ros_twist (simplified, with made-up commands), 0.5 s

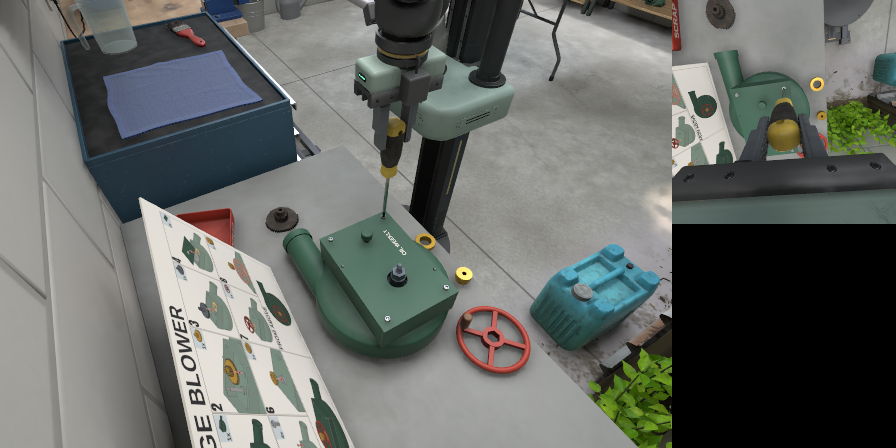R 395 377 290, 0 -1 -100, -100 6 0, 32. Camera 704 757 629, -32 -59 -74, -87 50 -2

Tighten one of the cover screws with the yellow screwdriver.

twist: {linear: {x: 0.000, y: -0.001, z: 0.016}, angular: {x: 0.00, y: 0.00, z: 0.44}}
gripper: {position: 0.000}
